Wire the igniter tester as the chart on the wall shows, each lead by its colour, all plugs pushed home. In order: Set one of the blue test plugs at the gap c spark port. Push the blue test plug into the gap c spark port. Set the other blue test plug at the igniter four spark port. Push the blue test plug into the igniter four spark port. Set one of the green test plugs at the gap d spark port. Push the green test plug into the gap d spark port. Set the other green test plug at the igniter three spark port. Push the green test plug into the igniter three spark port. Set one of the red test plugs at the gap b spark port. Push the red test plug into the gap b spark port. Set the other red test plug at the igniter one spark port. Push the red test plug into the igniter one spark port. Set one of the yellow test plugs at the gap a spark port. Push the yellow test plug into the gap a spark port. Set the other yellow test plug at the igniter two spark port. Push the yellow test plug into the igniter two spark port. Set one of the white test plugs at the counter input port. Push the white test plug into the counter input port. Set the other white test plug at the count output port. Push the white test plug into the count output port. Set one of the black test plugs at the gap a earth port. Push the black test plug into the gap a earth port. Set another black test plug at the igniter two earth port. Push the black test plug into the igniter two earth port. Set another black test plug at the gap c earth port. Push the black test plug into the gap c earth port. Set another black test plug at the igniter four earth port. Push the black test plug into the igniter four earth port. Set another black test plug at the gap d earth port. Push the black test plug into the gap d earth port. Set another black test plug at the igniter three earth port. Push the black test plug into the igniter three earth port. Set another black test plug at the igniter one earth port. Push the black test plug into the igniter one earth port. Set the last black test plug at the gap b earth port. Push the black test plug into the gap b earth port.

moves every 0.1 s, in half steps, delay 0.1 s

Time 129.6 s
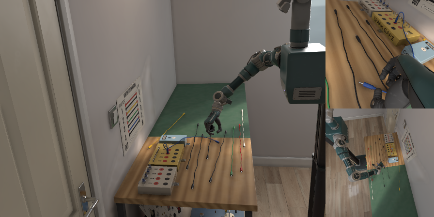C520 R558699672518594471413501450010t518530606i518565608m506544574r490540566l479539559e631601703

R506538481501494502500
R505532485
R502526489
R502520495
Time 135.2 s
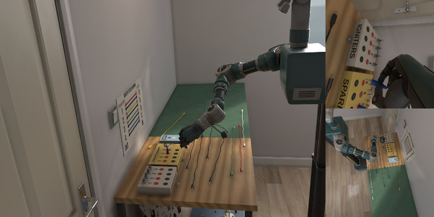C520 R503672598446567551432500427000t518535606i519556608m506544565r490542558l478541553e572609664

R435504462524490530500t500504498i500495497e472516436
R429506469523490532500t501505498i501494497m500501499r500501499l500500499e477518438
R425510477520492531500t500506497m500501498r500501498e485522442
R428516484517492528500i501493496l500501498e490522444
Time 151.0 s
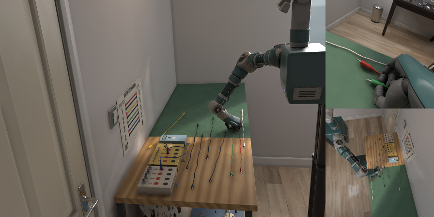C520 R592708711507594533597501476000t517536606i519556607m507543569r490540561l479540556e612600699

hold
Rm500500497r500501497l500501498
R501498497t501506497i501492497m500500497l500501498
R501490497l500501498
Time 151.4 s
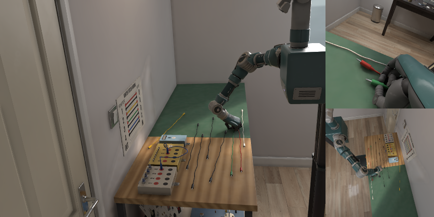C520 R592708711507594533597501476000t517536606i519556608m507544565r491541558l479541553e612600699

R499478498m500501498r499501498l500501498
R496466495t501505498i501494497
R492456490496504501500t501504499i501496498r499502499
R486446486487510505500m500500501r500501501l500500501
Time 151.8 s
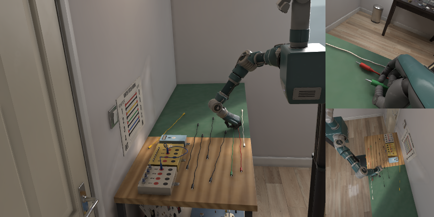C520 R591702710507594532597501475000t518535606i519555608m507544563r490542556l478542551e614596701

R480442480480516510500t500504498
R471444473474520512500l501499501
R464448466473522514500m500500501
R459454464471524515500t501505497i501495497
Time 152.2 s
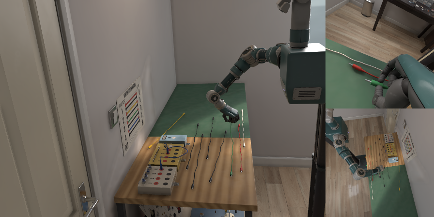C520 R585690705502599516593504462000t517535606i519555608m507544564r490543557l479541552e620591704

R458460462471524513500t501506497i501494497m500500499r500500499
R458468462471524513500t501507497i501493496l500501499
R459474464471522515500t501505498i501495497m500501498
R461478463471522515500i501496498m500501500
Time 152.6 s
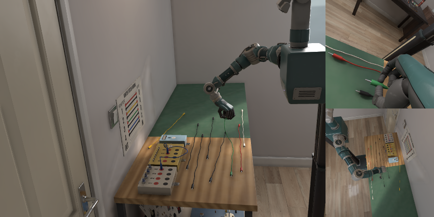C520 R575683697493600495585504447000t518535606i519555608m507545563r490542557l478542551e622590704

R461480465471524515500t501504498m500500501
R461482463476528515500i500496498r500500501l500499501
R461484465480530516500
R463484465483532517500m500500501
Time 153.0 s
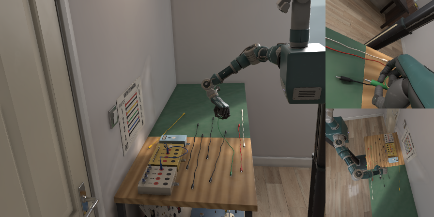C520 R566680689479596481572502431000t518535606i519555608m507545564r490542557l478541552e623590704

R466486466485534518500t500505498i501495497
R466488466487534518500
R464488466487534518500t500506497i501494496m500500499r500500499l501501499
R464490466487534518500t501505498i501495497r500501499
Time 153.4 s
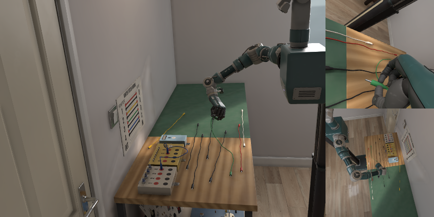C520 R558677683463590479553502415000t517535606i519555608m507545565r490542557l478541552e628590705

R464490466487534518500t501506498i501494497m500500498
R467492468492534518500t501507497i501493496
R465492468494534519500t501508497
R466492466496536518500t501508496i502492495r499500499
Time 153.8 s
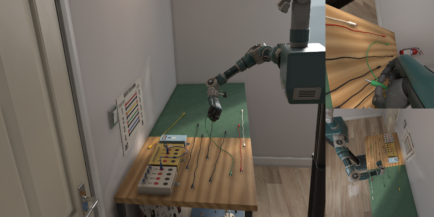C520 R549675677447583484531501405000t518535606i519555608m507545563r490543557l479542551e632590706

R466492466496536518500
R464492466496536518500e509498501
R465492468496536518500
R465492468498536518500
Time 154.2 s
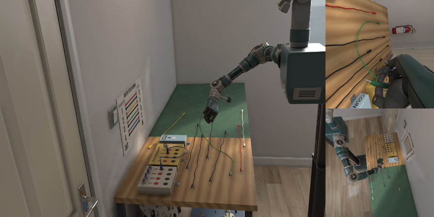C520 R542674672436577496508501400000t518535606i520555608m507545563r490543556l478542551e635590706

R465494468500536517500
R464494466502536516500
R461494465504536516500
R461494465506538515500
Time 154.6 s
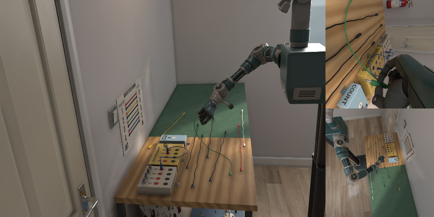C520 R534673666429569513482501402000t518535606i520555608m507545563r489543556l478542551e633592705

R460494466504538518500i500493496
R460492468504538518500i500492495
R460496468506536515500t501507497i500493496
R458494467509536514500t501508497
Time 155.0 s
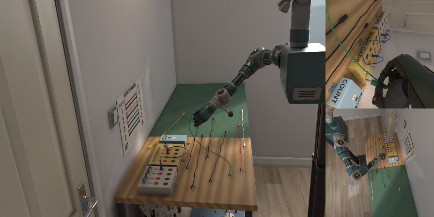C520 R524671660428559538454500411000t518535606i519555608m507545563r489543556l478542551e627599703

R455496466509538512500t501508496
R456498467509538512500i501492495
R456498467511538511500t501507497i501493496
R454498468511538513500t501508496i501492495
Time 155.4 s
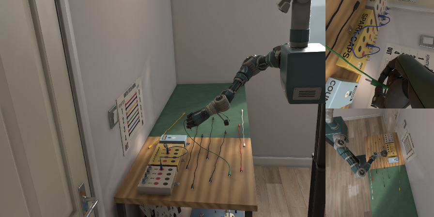C520 R516671656436552556434501425000t518535606i519555608m507545563r489543556l478542551e613609697

R451498467511538513500
R449502468511538511500
R445502467512538508500
R442504466512538508500
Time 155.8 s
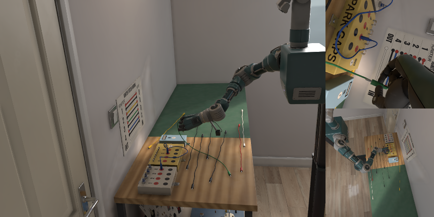C520 R506671650450542576416500445000t518535606i519555608m507545563r489543556l478542551e598621683

R438506465512538508500
R437512464511536507500
R441518467509532507500e434524392
R457526476507524506500e452516411
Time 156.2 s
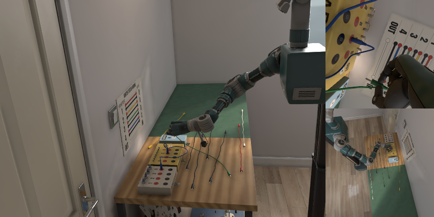C520 R493673644471534589405499469000t518535606i519555608m507545563r489543556l478542551e583628662

R474532486506514504500
R490532495i502492496
R499524496t500505498i501495497
Rt501503499i501496498
